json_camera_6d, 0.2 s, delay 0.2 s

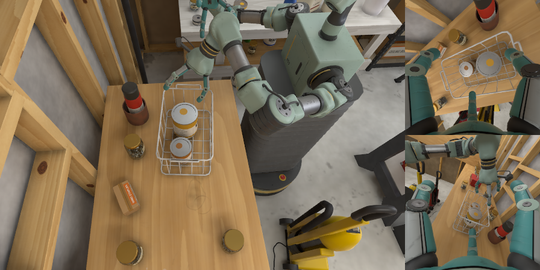R 34 -426 904, 8 92 -38, -99 10 4, 142, tips 0 -82 147, 71 41 147, -71 41 147. L -66 -171 847, -54 55 64, -12 -80 59, 128, tips 0 72 147, 63 -36 147, -62 -36 147. Camera 951, 3 -49 -87
{"right": {"position": [0.034, -0.426, 0.904], "rotation": [-0.077, -0.372, -0.925, -0.994, 0.100, 0.043], "gripper": 0.142, "thumb": [0.000, -0.082, 0.147], "index": [0.071, 0.041, 0.147], "middle": [-0.071, 0.041, 0.147]}, "left": {"position": [-0.066, -0.171, 0.847], "rotation": [-0.836, -0.246, -0.491, -0.115, -0.796, 0.594], "gripper": 0.128, "thumb": [0.000, 0.072, 0.147], "index": [0.063, -0.036, 0.147], "middle": [-0.062, -0.036, 0.147]}}

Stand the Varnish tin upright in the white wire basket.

{"right": {"position": [0.034, -0.426, 0.904], "rotation": [-0.076, -0.372, -0.925, -0.994, 0.099, 0.042], "gripper": 0.142, "thumb": [0.000, -0.082, 0.147], "index": [0.071, 0.041, 0.147], "middle": [-0.071, 0.041, 0.147]}, "left": {"position": [-0.066, -0.175, 0.839], "rotation": [-0.829, -0.251, -0.499, -0.120, -0.793, 0.598], "gripper": 0.129, "thumb": [0.000, 0.072, 0.147], "index": [0.064, -0.037, 0.147], "middle": [-0.062, -0.036, 0.147]}}
